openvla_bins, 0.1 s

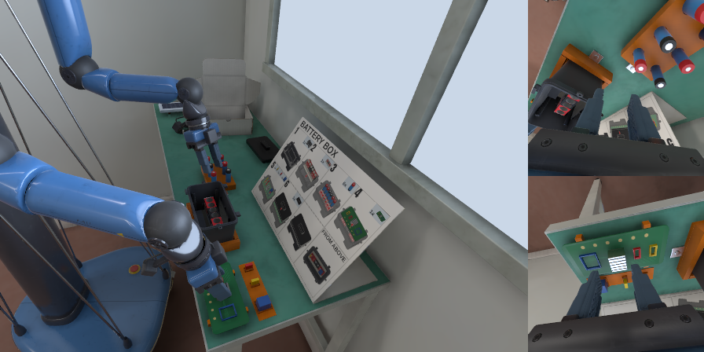R -95 230 606, 27 68 68, -37 -58 73, 44. L -157 -30 859, 21 90 39, 61 -43 66, 36. Base. Camera 621, 8 -80 -60

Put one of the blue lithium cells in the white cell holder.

128 128 128 128 128 128 118 127 124 138 127 121 121 98 128 128 128
